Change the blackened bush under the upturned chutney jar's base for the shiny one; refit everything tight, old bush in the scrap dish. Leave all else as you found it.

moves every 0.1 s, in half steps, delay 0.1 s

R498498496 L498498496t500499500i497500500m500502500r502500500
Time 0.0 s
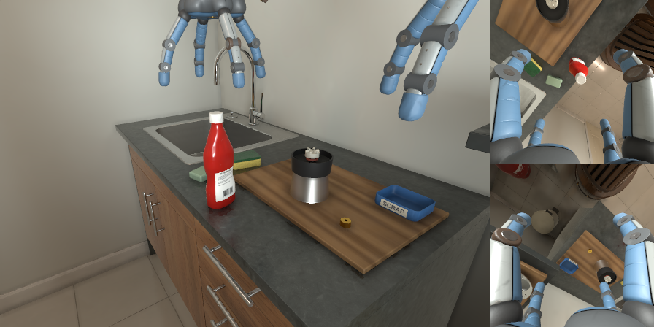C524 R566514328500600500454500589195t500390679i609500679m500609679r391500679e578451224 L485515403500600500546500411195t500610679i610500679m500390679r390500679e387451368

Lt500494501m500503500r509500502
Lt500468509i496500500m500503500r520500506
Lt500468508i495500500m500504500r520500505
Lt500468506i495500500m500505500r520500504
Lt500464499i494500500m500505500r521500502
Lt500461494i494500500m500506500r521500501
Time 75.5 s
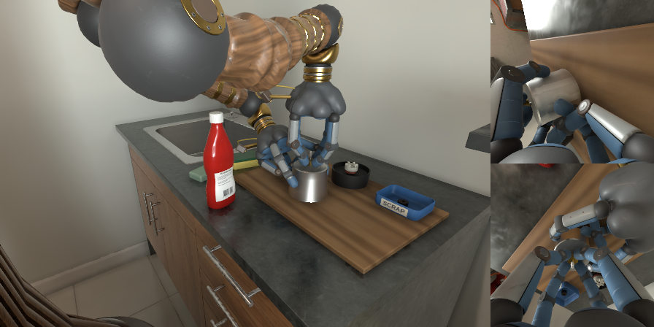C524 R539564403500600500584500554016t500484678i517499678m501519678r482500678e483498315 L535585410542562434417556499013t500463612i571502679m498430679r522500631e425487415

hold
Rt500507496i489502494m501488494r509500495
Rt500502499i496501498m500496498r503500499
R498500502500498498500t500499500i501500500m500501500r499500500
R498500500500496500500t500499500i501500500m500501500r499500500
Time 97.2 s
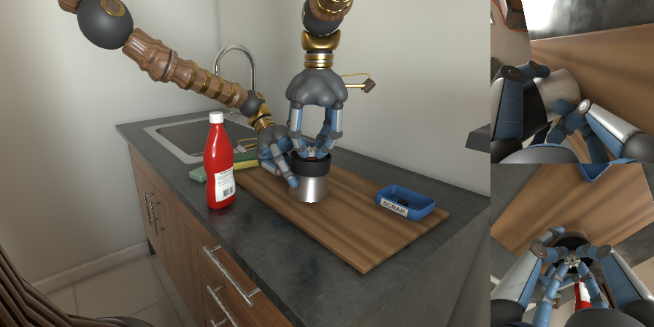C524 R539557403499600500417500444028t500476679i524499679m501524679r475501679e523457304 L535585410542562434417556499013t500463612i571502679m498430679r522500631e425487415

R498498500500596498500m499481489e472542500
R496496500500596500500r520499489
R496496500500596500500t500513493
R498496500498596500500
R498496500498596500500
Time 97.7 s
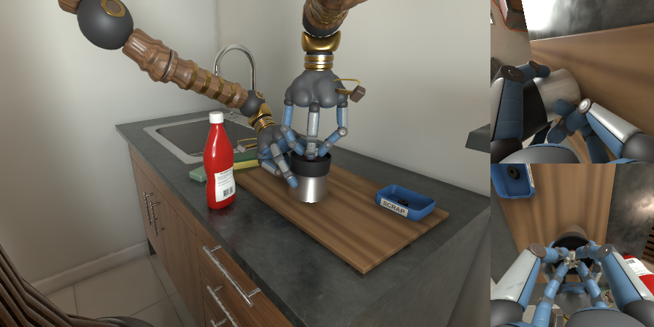C524 R539558403499600501409499542026t500477678i523500678m501523677r477500678e511473303 L535585410542562434417556499013t500463613i571502679m498430679r522500630e425488415

R496496502500596498500
R496496500500596498500e465540514
R498496500498594500500
R498496502498594500500
R496496502500596498500
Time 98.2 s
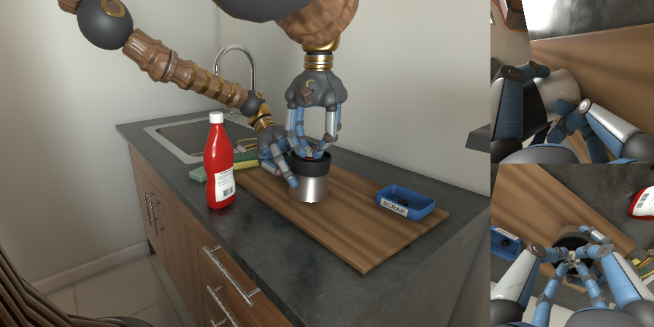C524 R539558403499600500479500598026t500477678i523500678m501523677r477500678e500485306 L535585410542562434417556499013t500463613i571502679m498430679r522500630e425488415

R496496500500596498500m498481490
R496496500500596500500e462532526
R496496500498596500500
R498496500498594498500
R498496500500594498500e464524528
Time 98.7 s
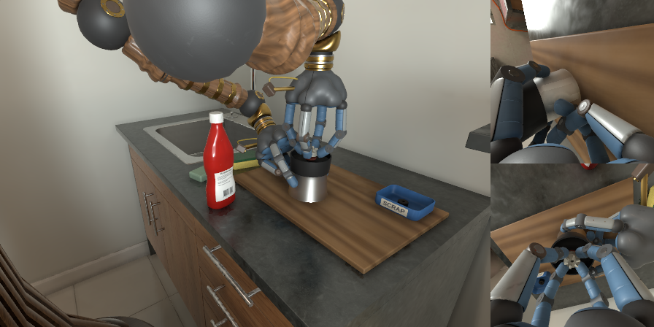C524 R539558403499600500566500575026t500477678i523500678m501523678r477500678e487496313 L535585410542562434417556499013t500463613i571502679m498430679r522500631e425488415

R496496500500596498500
R496496500498596498500
R496496502498596500500e476514529
R496496500500596500500
R496496500500594498500
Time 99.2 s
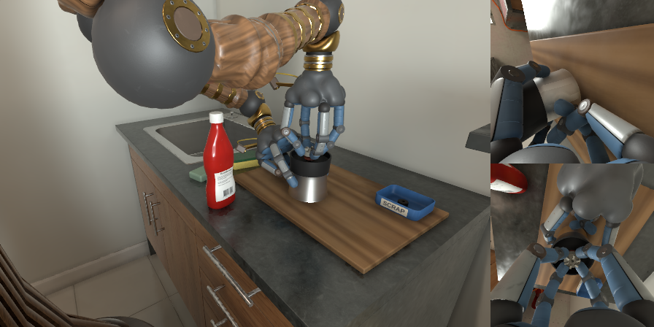C524 R539558403500600500600500501026t500477678i523500678m501523678r477500678e479500319 L535585410542562434417556499013t500463612i571502679m498430679r522500631e425488415

R496496500498594498500e483508521
R496496502498596500500
R496496502500596500500m497481489r520498489
R496496502500594498500e487504517
R496496502500594498500
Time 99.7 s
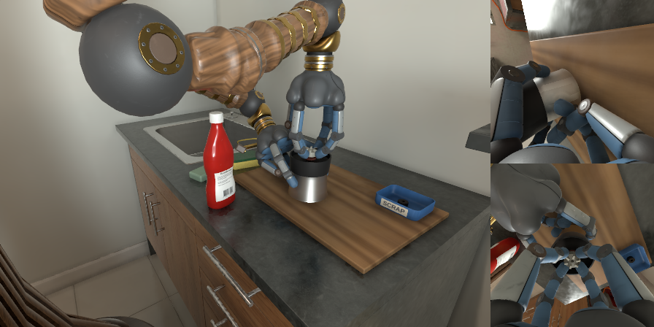C524 R539558403499600500561500421026t500477678i523500678m501523678r477500678e472504325 L535585410542562434417556499013t500463614i571502679m498430679r522500630e425488415

R496496502500592498500
R496496502500570500500
R496496502500546500500
R496496502498522500500
hold
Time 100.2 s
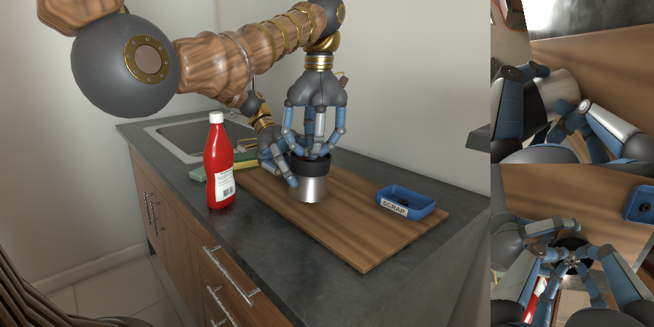C524 R539558402500600500492500400026t500477678i523500678m500522677r477499678e468505328 L535585410542562434417556499013t500463613i571502679m498430679r522500631e425487415

R496496502500500500500
hold
Rt500510495i484501492m499486493r516499492
R496494502500496498500t500503499i494500498m499495498r505500498
Rt500499500i501500500m500501500r499500500
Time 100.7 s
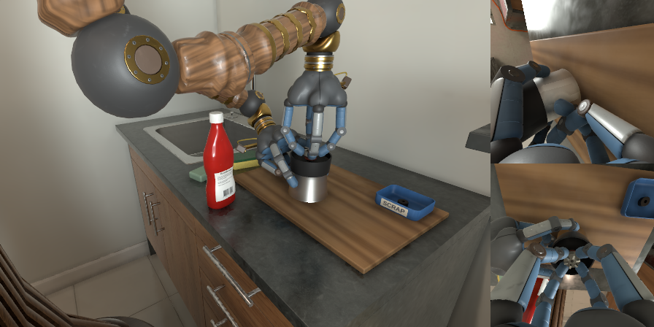C524 R539558402500600500489500401026t500477678i523500678m500523678r476499678e468505328 L535585410542562434417556499013t500463612i571502679m498430679r522500631e425487415

R496494502500496500500t500499500m500501500r499500500
R496496502500488500500t500498499i501500499m500502499r498500499
R496496502500456500500t500498499i501500499m500502499r498500499e521494491
R498496500500422500500t500495500i505500499m500505500r495500500
R498498500500406500500t500495501i506500500m500506501
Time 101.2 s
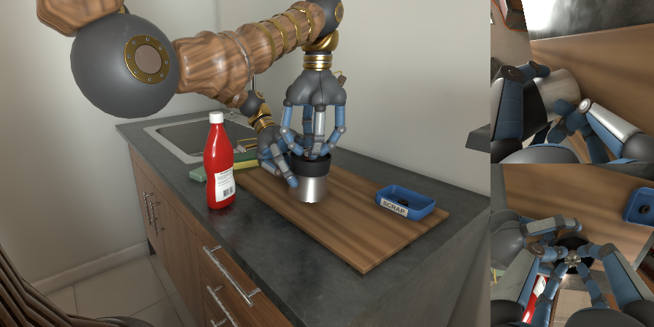C524 R539557403500600500514500401033t500474677i526500679m500526677r474499677e470504326 L535585410542562434417556499013t500463613i571502679m498430679r522500630e425488415

R498498500500404500500t500496501r496501501e525490486
R498498500500404500500i503500501
R498498500500404502500r498501501
R496498502500404502500t500499500e533486480
R498498500500406500500
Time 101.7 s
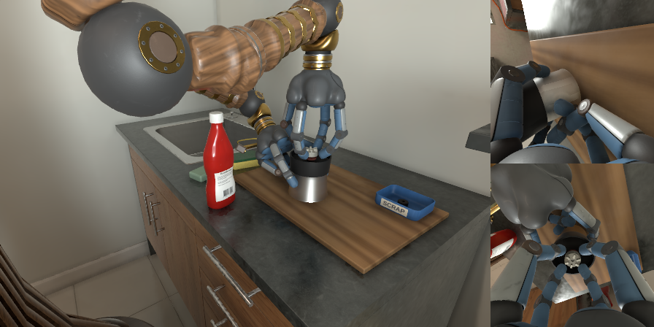C524 R539557403500600500588500452043t500469679i532500679m500531679r469500678e475502321 L535585410542562434417556499013t500463613i571502679m498430679r522500630e425488415

R498498500500406500500
R498498500500404502500e538478476
R498498500500404502500
R498498500502406500500e544474475
R496498500502406502500
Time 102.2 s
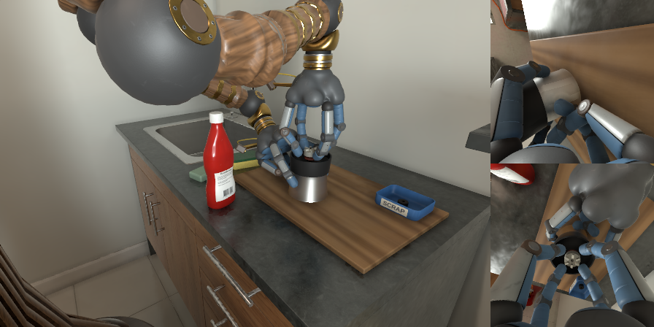C524 R539557403500600500591500541043t500468678i532500679m500531679r469500679e484497314 L535585410542562434417556499013t500463613i571502679m498430679r522500631e425487415

R498496500500406502500
R498496500500406500500
R498498500500404500500e550462477
R498498500500404500500
R498496500500406502500
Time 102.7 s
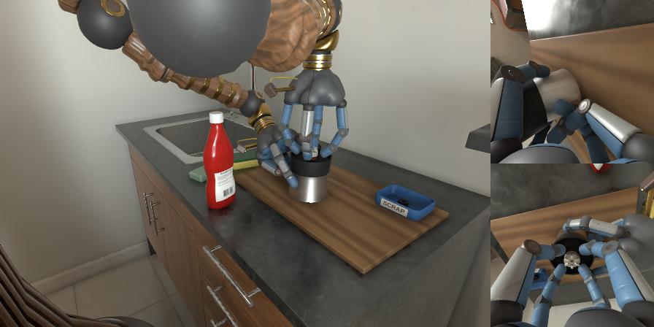C524 R539558403501600500531500595043t500468678i532500679m500531679r469500679e493491309 L535585410542562434417556499013t500463612i571502679m498430679r522500631e425487415

R496498502500406502500e551456485
R498498500500404500500
R498496500500404500500
R498496500502406502500
R498498502502406502500
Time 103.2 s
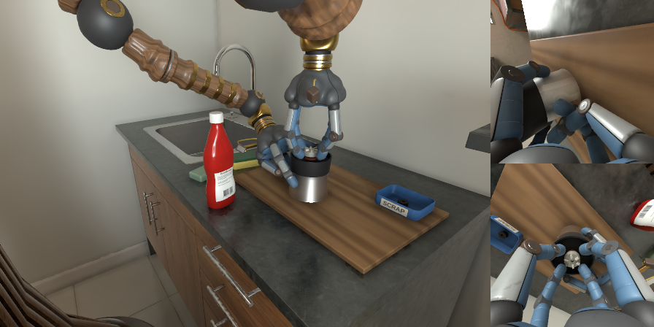C524 R539557403501600499442501582043t500468678i532500679m500531679r469500679e506479304 L535585410542562434417556499013t500463614i571502679m498430679r522500630e425488415

R498498500500404500500
R496496500500404500500e542448503
R498496500500406502500
R498498500500406502500
R498498500500406500500
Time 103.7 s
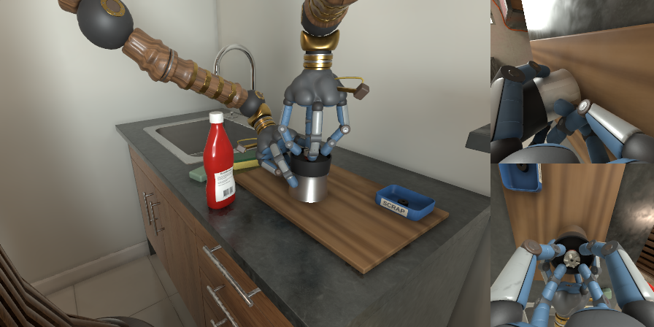C524 R539557403500600500400500503043t500468678i532500679m500531679r469500679e517465303 L535585410542562434417556499013t500463613i571502679m498430679r522500631e425487415

R498496500502406500500
R498496500502408500500
R496498500500428500500
R496498502500454500500
R498498502500478500500
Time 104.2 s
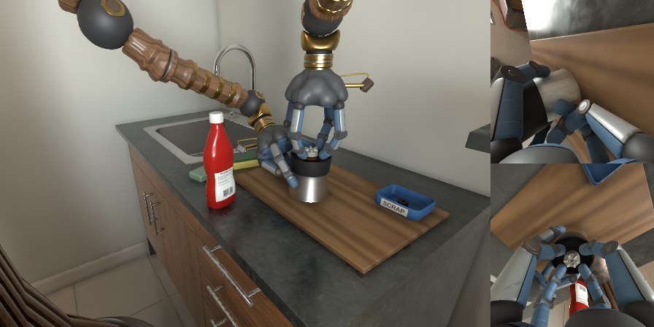C524 R539557403500600500431500427043t500468678i532500679m500531679r469500679e525455304 L535585410542562434417556499013t500463612i571502679m498430679r522500631e425487415

R498498500
hold
hold
R498498500500502500500t500502500i497500500m500498500r503500500
Rt500508500i491500500m500492500r508500500
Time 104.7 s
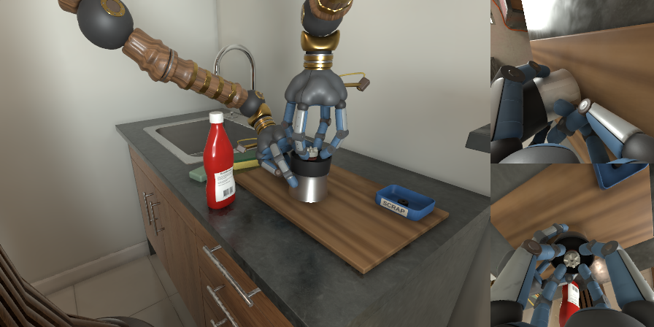C524 R539557403500600500439500421043t500468678i532500679m500531679r469500679e525453305 L535585410542562434417556499013t500463614i571502679m498430679r522500630e425487415

R498500502500504500500t500511500i487500500m500489500r512500500
R496500502500510500500t500511500i487500500m500488500r512500500
R496500500500542500500t500500499i497500498m500498498r503500498e492516501
R496500500500578500500t500505496i489500493m500491494r511499493
R496502500500594500500t500511492i481500486m499483488r519499487
